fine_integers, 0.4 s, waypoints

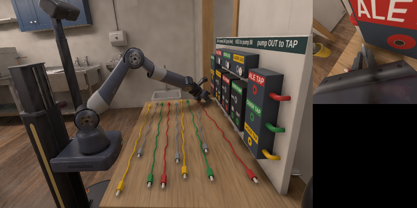R 708 319 16, 61 47 -64, 60 -80 -1, 17. Base. Camera 491 -758 404, -10 94 -34, 99 7 -10
70796,31864,1628,-24799,-8311,-11663,1741,0,0,0

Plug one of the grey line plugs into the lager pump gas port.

70584,31786,3139,-24838,-8271,-11666,0,18,-18,6
